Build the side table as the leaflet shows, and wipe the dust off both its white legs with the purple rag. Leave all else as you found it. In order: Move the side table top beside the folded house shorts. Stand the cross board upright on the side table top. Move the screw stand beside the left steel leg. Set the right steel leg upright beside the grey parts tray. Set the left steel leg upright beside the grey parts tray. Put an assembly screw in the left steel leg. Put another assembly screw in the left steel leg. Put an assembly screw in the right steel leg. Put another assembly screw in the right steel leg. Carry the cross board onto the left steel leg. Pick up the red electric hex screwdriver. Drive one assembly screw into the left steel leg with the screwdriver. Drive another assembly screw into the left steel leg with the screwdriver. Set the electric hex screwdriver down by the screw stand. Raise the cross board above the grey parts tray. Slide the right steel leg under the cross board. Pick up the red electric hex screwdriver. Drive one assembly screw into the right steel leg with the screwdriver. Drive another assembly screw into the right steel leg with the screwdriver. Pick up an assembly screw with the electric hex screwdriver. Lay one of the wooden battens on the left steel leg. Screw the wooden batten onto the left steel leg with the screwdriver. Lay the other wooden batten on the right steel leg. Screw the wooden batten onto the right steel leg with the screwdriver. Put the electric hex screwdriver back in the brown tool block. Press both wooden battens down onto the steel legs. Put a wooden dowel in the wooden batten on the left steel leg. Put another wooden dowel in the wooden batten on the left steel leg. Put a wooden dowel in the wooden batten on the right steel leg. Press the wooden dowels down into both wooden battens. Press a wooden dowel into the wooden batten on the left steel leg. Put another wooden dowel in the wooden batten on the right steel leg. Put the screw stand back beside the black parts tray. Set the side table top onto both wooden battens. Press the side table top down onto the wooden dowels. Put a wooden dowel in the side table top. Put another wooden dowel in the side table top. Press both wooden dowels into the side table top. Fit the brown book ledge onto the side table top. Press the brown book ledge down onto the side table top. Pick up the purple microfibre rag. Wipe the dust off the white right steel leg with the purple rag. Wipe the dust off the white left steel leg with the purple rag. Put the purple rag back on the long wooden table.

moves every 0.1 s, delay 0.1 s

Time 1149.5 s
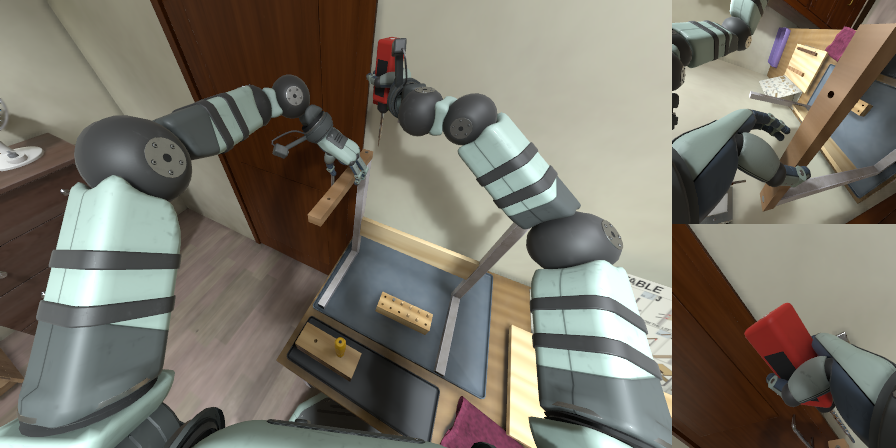C548 R522539392430510570570496571006t516528600i518550602m504543601r490551601e583564297 L507582363513595527410501543050t513493604i520429605m505429605r492466555e450534301 E506548

R518525472500496499500 L493468485
R513537474499496500500 L491469484
R510543474499496500500 L493477487
R510543474500495499500 L495488491
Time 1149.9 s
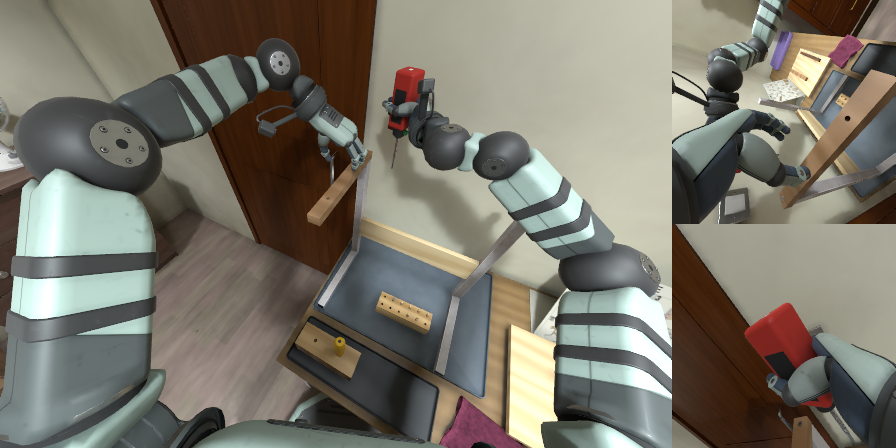C548 R531553380426510566566496575006t516528600i518550602m504543601r490551601e600575289 L504567358513595527409501542050t513493604i520430605m505429605r492466555e445528296 E506548

R511544474500495499500e528527475 L498495495
R511544474500495500500e525527473
R510545474500495500500e521526472
R508544474500495500500
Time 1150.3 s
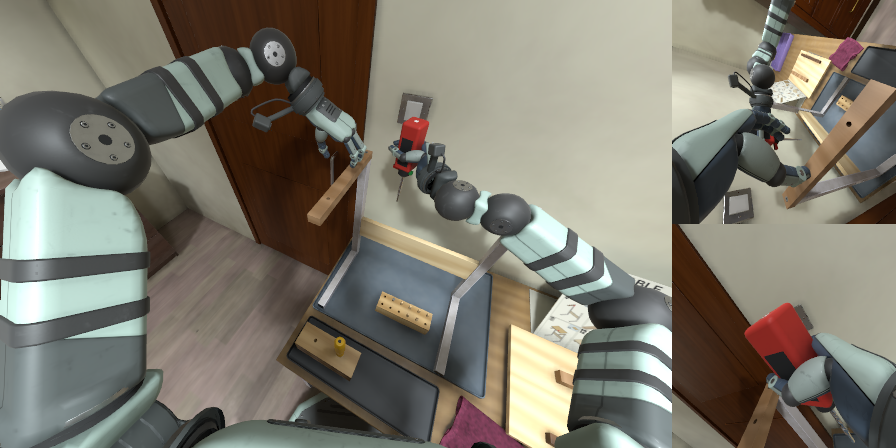C548 R535573368421510561561496579006t516528600i518550602m504543601r490551601e611586276 L504566357513596527409501542050t513493604i520430605m505429605r492466555e445527296 E506548

R507545475500496499500
R505545476500496499500
R505545476500496500500
R505545476500496500500
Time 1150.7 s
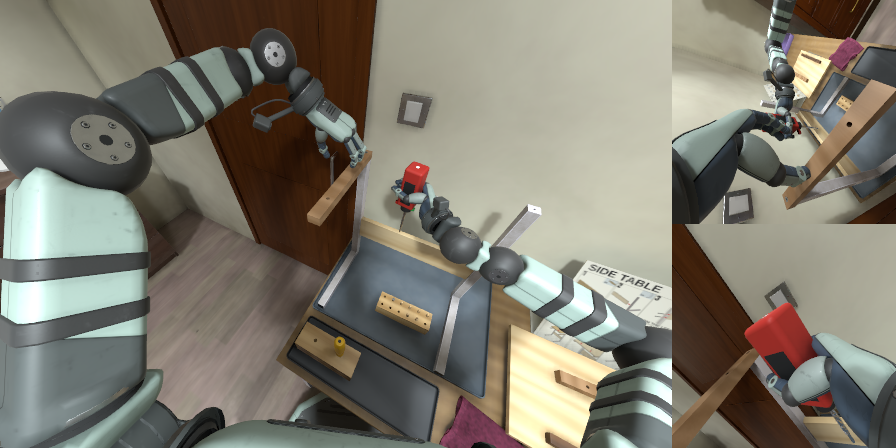C548 R538593358418511556556496583006t516528600i518550602m504543601r490551601e617594265 L504566357513595527409501543050t513493604i520430605m505429605r492466555e445527296 E506548

R505545476500496500500e505519478
R505545476500495500500e503519479
R505545476500495500500
R505545476500496500500
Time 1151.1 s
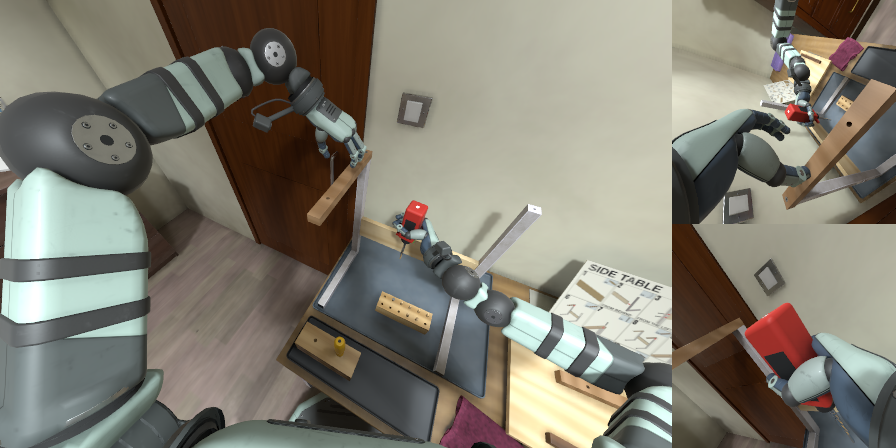C548 R541611349415511551551496586006t516528600i518550602m504543601r490551601e619600257 L504566357513596526410501543050t513493604i520430605m505429605r492466555e445527296 E506548

R505545476500496499500
R505544478500497499500
R503540482500497500500
R501536487
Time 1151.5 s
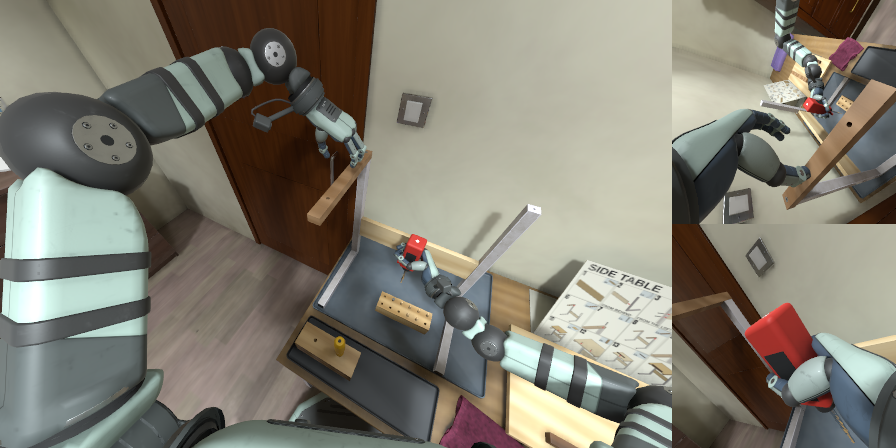C548 R544633339412510546546496589006t516528600i518550602m504543601r490551601e619606250 L504566357513595527409501543050t513493604i520430605m505429605r492466555e445527296 E506548

R500530493
R499526497e492515500
R499523499
R499520499
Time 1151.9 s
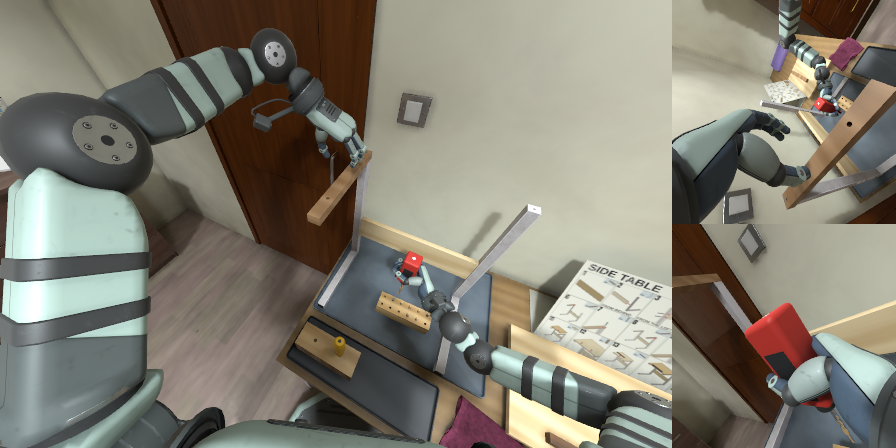C548 R544644337412510545545496589006t516528600i518550602m504543601r490551601e617611250 L504566357513596527409501542050t513493604i520430605m505429605r492466555e445527296 E506548

R499513499
R499507499
hold
hold
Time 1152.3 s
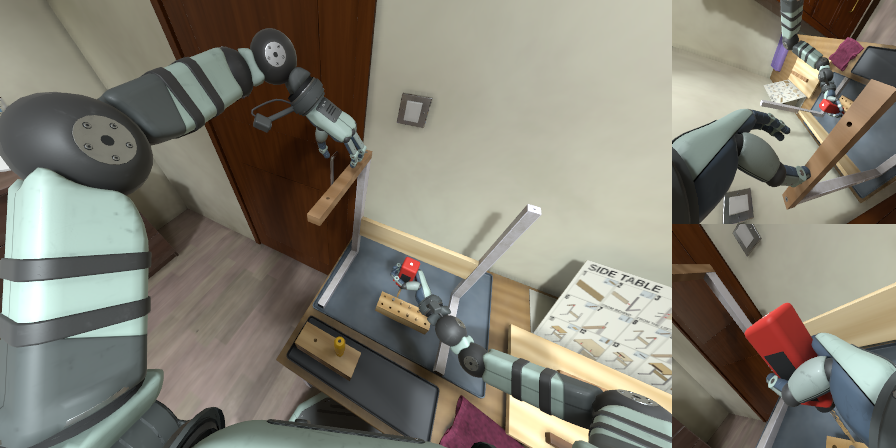C548 R544650337412510546545496589006t516528600i518550602m504543601r490551601e614615250 L504566357513595527409501543050t513493604i520430605m505429605r492466555e445527296 E506548

hold
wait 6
L497500499
hold
hold
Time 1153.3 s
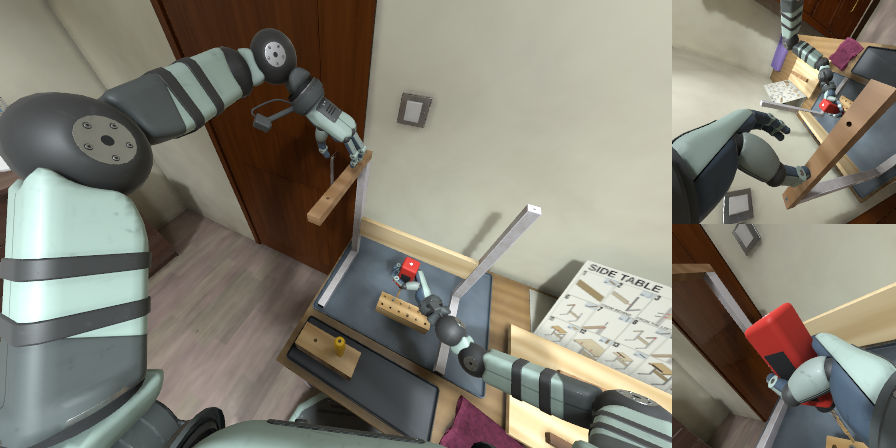C548 R544650337412510546545496589006t516528600i518550602m504543601r490551601e614615250 L504566357513596527409501542050t513493604i520430605m505429605r492466555e444528296 E506548

L498499498
hold
R498499499
R496501499
R495504499
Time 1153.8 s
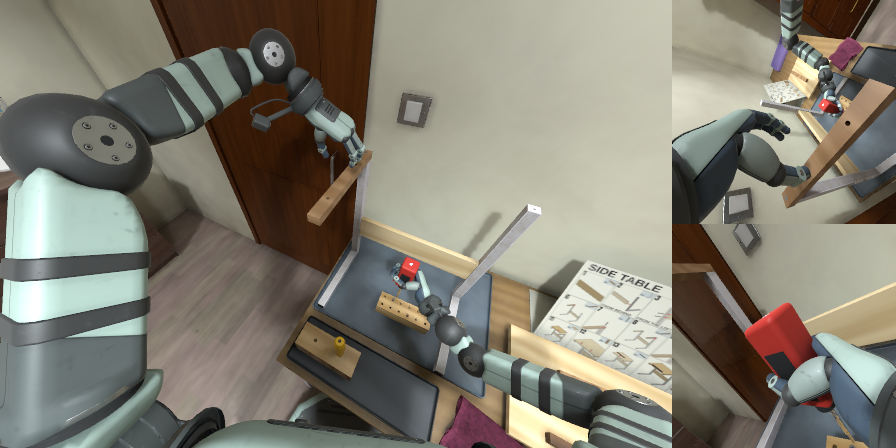C548 R543650337412510546545496589006t516528600i518550602m504543601r490551601e614615251 L503566357513595527409501543050t513493604i520430605m505429605r492466555e444528296 E506548

R495505498
R495504498
R496502498
hold
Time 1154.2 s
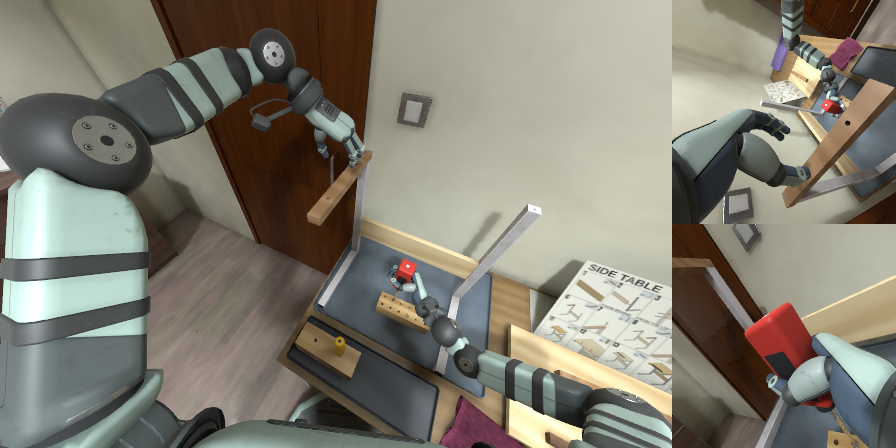C548 R542652337412510546545496589006t516528600i518550602m504543601r490551601e613617251 L503566357513595527409501542050t513493604i520430605m505429605r492466555e444528296 E506548

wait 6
R500499499
R500501499
R500502500
R499502500
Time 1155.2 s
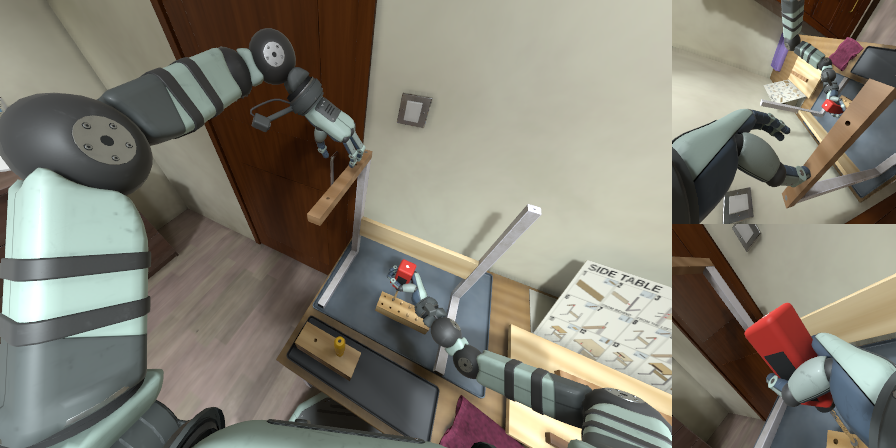C548 R542653337412510546545496589006t516528600i518550602m504543601r490551601e612617251 L503566357513595527409501543050t513493604i520430605m505429605r492466555e444528296 E506548

R499502500
R499503500
R499503499t504535480r501497500
R499503499
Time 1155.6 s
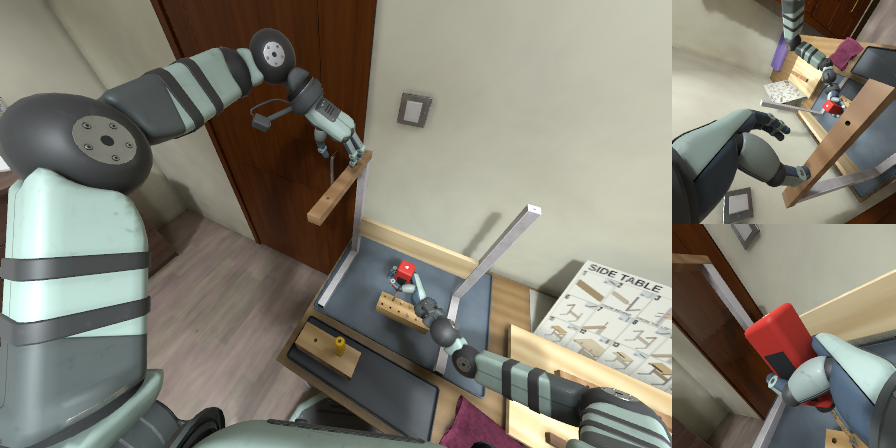C548 R542655338412510546545496589006t517528600i518550602m504543601r490551601e612618252 L503566357513595527409501543050t513493604i520429605m505429605r492466555e444528296 E506548

R499503499
Ri499477489r500495499
hold
R500498498
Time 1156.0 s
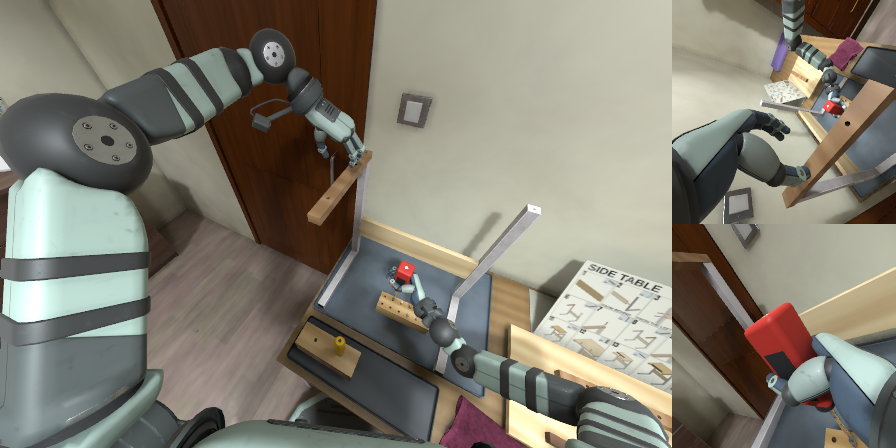C548 R542655338412510546545495589006t517528600i517550602m504543601r490551602e611618252 L503566358513595527409501542050t513493604i520430605m505429605r492466555e445528297 E506548

R500494498
R499490499i500478490r501494498
R499486499500499500500
R499484498
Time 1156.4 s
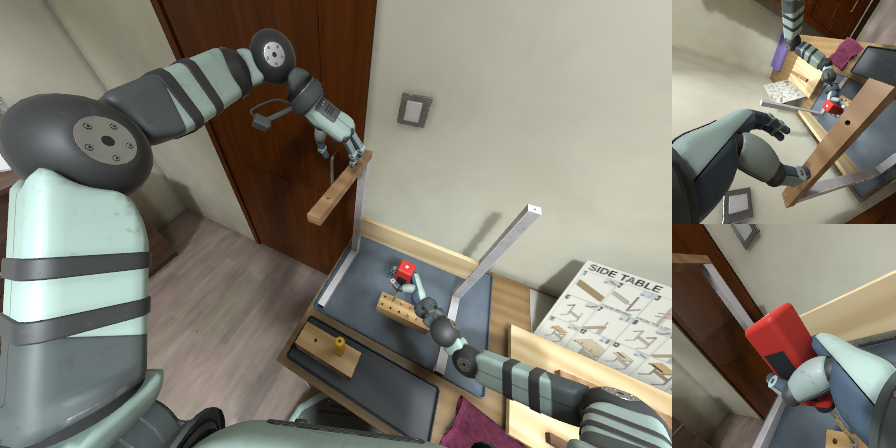C548 R542653337412510546545496589006t517528600i517550602m504543601r490551602e612617251 L503567357513596526409501543050t513493604i520430605m505429605r492466555e444528296 E506548

R499482498
R499479499e506492497
R499475499
R499475499
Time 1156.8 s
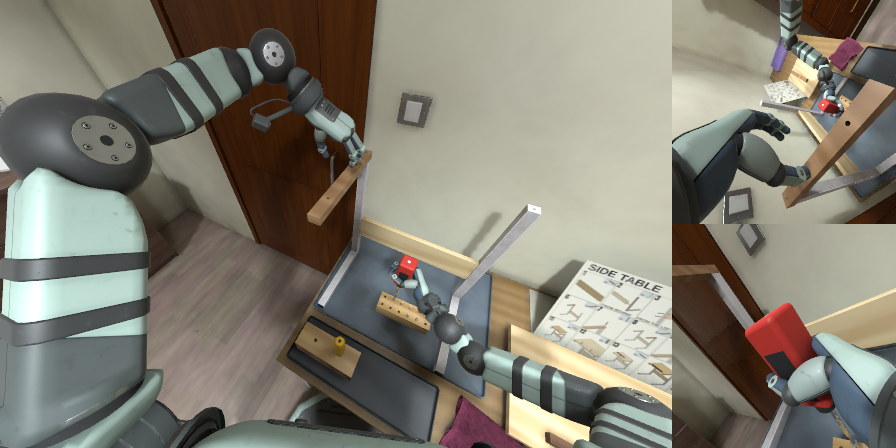C548 R542646337411510545545496589006t516528600i516550602m504543601r490550601e615614251 L503566357513595527409501543050t513493604i520430605m505429605r492466555e444528296 E506548

R499476499
R499483499
R499490499
R499495499
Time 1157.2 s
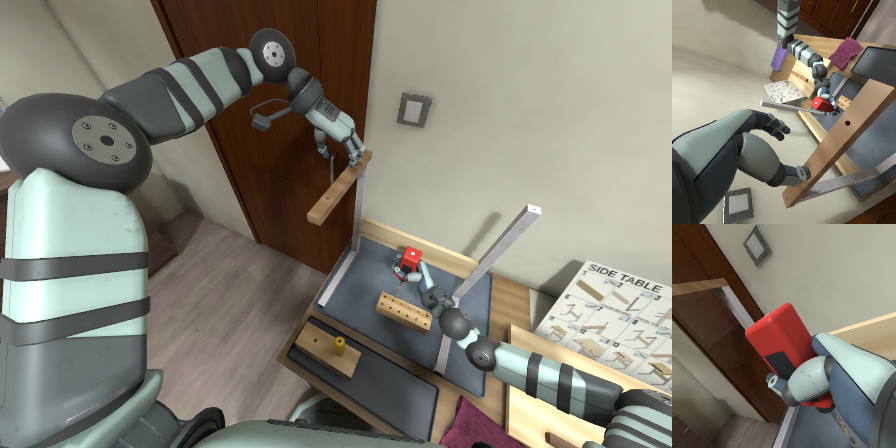C548 R542637337411511545545496589006t516528600i516550602m504543601r490550601e618609250 L503566357513595527409501543050t513493604i520430605m505429605r492466555e444528296 E506548

hold
hold
hold
hold
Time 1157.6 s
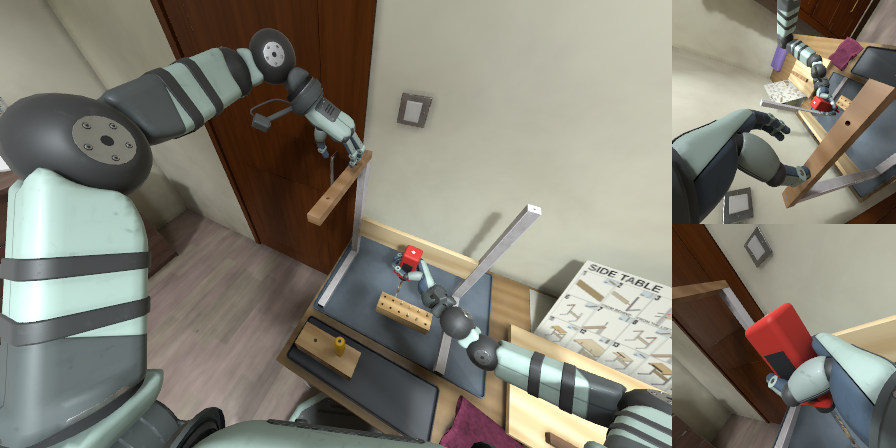C548 R542636337411510545545496589006t516528600i516550602m504543601r490550601e618608250 L503566357513596527409501542050t513493604i520430605m505429605r492466555e444528296 E506548

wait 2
R498493500500501499500
R498486502500502499500
R498470505500503500500
R496455508500504500500
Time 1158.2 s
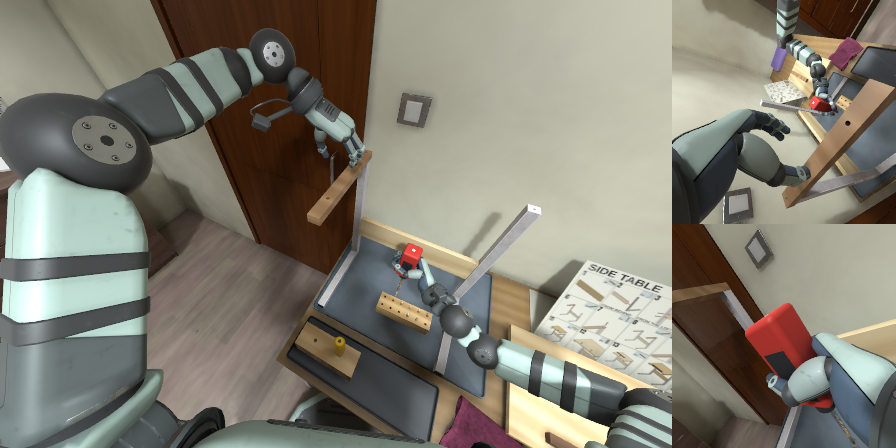C548 R542633338412511546546496589006t516528600i516550602m504543601r490550601e619606251 L503566357513596527409501543050t513493604i520430605m505429605r492466555e444528296 E506548

R495445510500506500500e504485507
R495441511500506500500e503485509
R495439512500506500500
R495438512500506499500
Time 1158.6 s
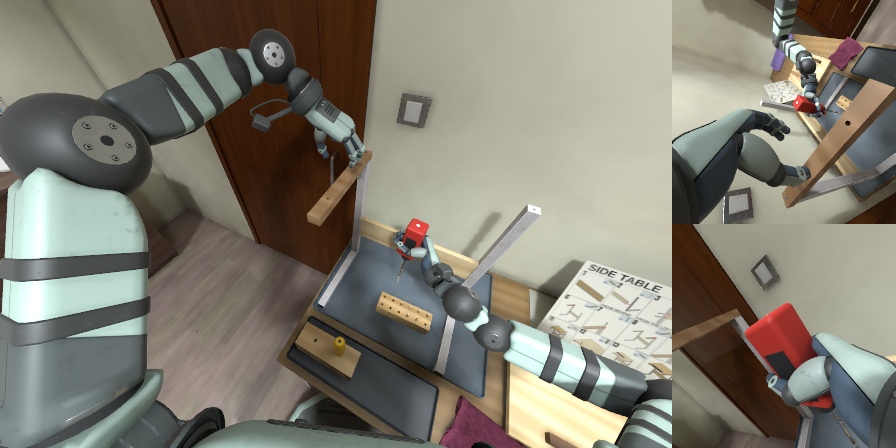C548 R541612343416510553553496585006t516528600i516550602m504543601r490550601e620601253 L503566357513595527409501543050t513493604i520429605m505429605r492466555e444528296 E506548

R495439512500506499500
R495440512500506500500
R494441516500506500500e492474529
R495442521500506500500
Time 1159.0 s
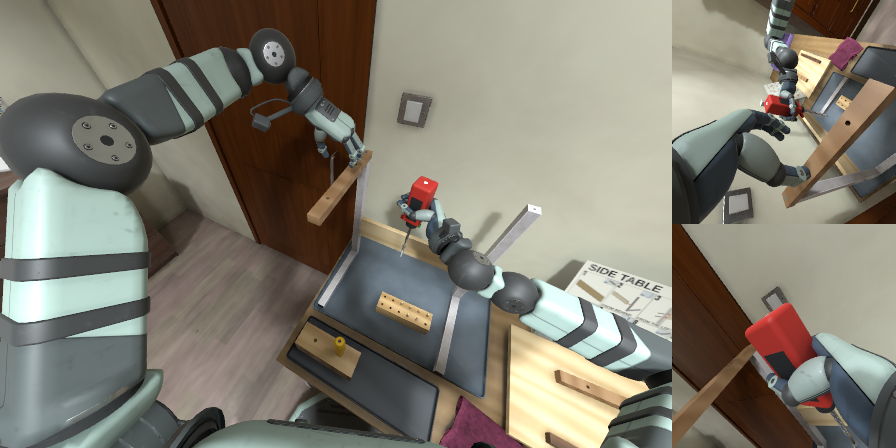C548 R539583350421510561561496579006t516528600i516550602m504543601r490550601e619587264 L503566357513596527409501542050t513493604i520430605m505429605r492466555e444528296 E506548

R496446527500507500500
R496448531499507500500
R495449533499506500500e472473537
R495450533499506500500
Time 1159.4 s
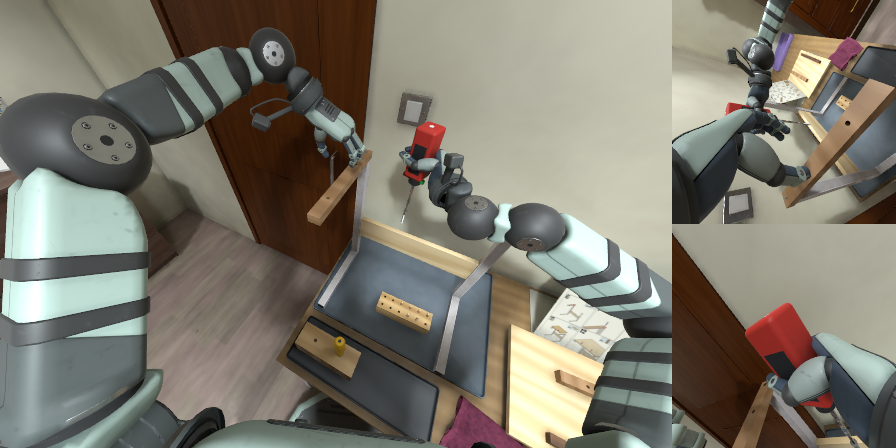C548 R537560363428509568568497573006t516528600i516550602m504543601r490550601e609575280 L503566357513596527409501542050t513493604i520430605m505429605r492466555e444527296 E506548

R496451533499506499500
R496450532500506499500
R496453530500506500500
R496460527499506500500e466477518
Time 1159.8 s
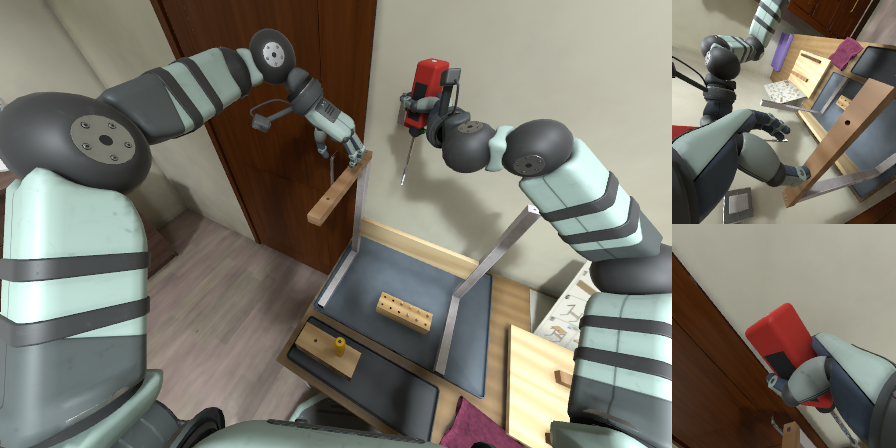C548 R536538378434509574574497567006t516528600i516550602m504543601r490550601e596562290 L503567357513595527409501542050t513493604i520430605m505429605r492466555e444527296 E506548

R497472519e475485511
R498485510500502499500
hold
R501498499
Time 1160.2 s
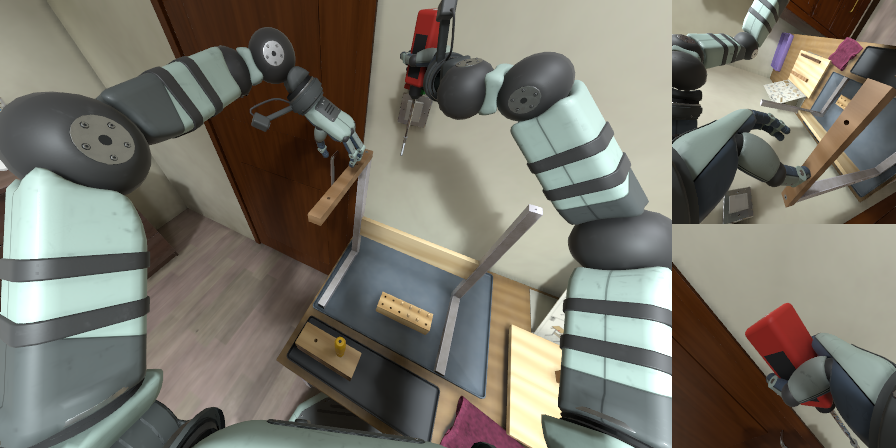C548 R535528386437510577577497563006t516528600i516550602m504543601r490550601e590556292 L503566357513595526409501543050t513493604i520430605m505429605r492466555e445527296 E506548

hold
hold
hold
B501496496
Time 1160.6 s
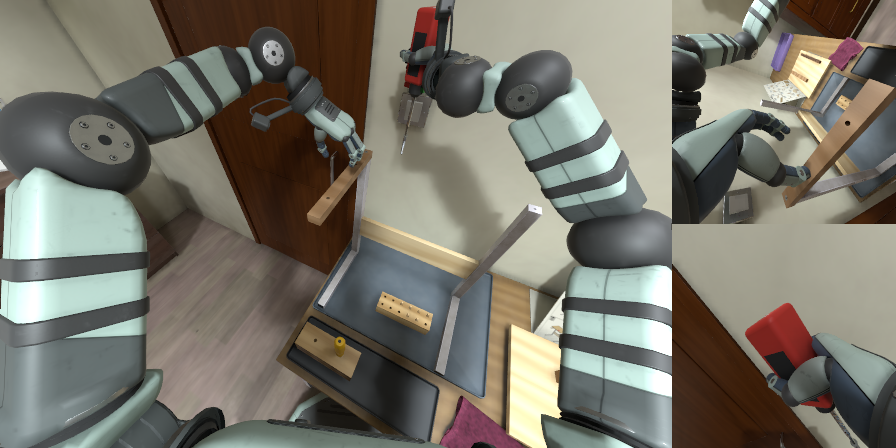C548 R535528386438510578578497563006t516528600i516550602m504543601r490550601e589557293 L503566357513595527409501543050t513493604i520430605m505429605r492466555e444527296 E506548

B502490490
B503482482
B504475475
B505468468
